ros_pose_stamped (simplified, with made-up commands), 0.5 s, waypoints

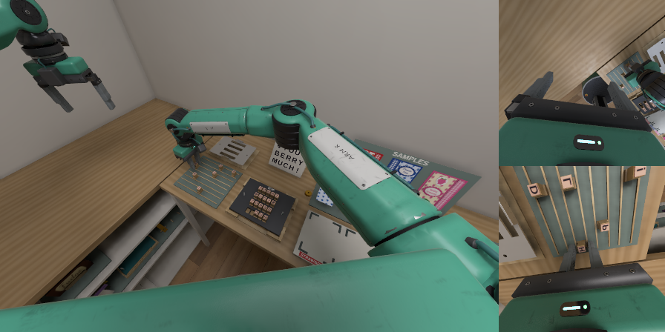R 627 166 25, 0 0 -100, -80 60 0, 25. L 644 413 298, 0 0 -100, 0 -100 0, 110. Camera 133 -6 559, 64 -8 -76, -12 -99 0
right_pose: {position: {x: 0.6271, y: 0.1663, z: 0.0248}, orientation: {x: 0.448, y: -0.894, z: 0.000, w: 0.001}}
right_gripper: {position: 0.0249}
left_pose: {position: {x: 0.6442, y: 0.4129, z: 0.2982}, orientation: {x: 1.000, y: 0.000, z: -0.001, w: 0.001}}
left_gripper: {position: 0.1100}

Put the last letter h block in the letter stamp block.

right_pose: {position: {x: 0.6264, y: 0.1667, z: 0.0246}, orientation: {x: 0.448, y: -0.894, z: 0.000, w: 0.002}}
right_gripper: {position: 0.0080}
left_pose: {position: {x: 0.6443, y: 0.4128, z: 0.2981}, orientation: {x: 1.000, y: 0.000, z: -0.001, w: 0.000}}
